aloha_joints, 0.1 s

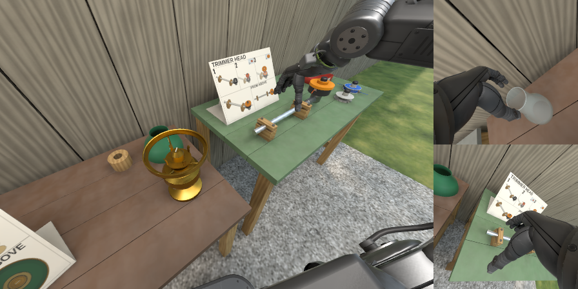R joints -4 119 19 116 100 -58 38, 469 -328 1061, 0 0 -100, 100 0 0, 81, tips 13 -10 103, 18 89 104, 3 90 105, -11 90 102, -24 88 86. L joints 109 72 -109 40 102 -58 -14, 516 698 951, 0 0 -100, -93 -36 -1, 61, tips 12 -2 105, 20 -76 106, 5 -76 106, -8 -34 55, -18 -32 50. Torso joints 612. Base. Camera 131 -22 1285, 68 -20 -70, -28 -96 0
[1.907, 1.251, -1.896, 0.695, 1.789, -1.009, -0.244, 0.76, 0.012, -0.002, 0.105, 0.020, -0.076, 0.106, 0.005, -0.076, 0.106, -0.008, -0.034, 0.055, -0.018, -0.032, 0.050, -0.074, 2.080, 0.336, 2.021, 1.754, -1.018, 0.664, 1.00, 0.013, -0.010, 0.103, 0.018, 0.089, 0.104, 0.003, 0.090, 0.105, -0.011, 0.090, 0.102, -0.024, 0.088, 0.086, 0.612, 0.000, 0.000, 0.000]

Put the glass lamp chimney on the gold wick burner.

[1.914, 1.258, -1.898, 0.714, 1.778, -1.009, -0.231, 0.76, 0.013, -0.002, 0.105, 0.020, -0.076, 0.106, 0.005, -0.076, 0.105, -0.008, -0.034, 0.055, -0.017, -0.032, 0.049, -0.073, 2.080, 0.336, 2.021, 1.754, -1.018, 0.664, 1.00, 0.013, -0.010, 0.103, 0.018, 0.089, 0.104, 0.003, 0.090, 0.105, -0.011, 0.090, 0.102, -0.024, 0.088, 0.086, 0.612, 0.000, 0.000, 0.000]
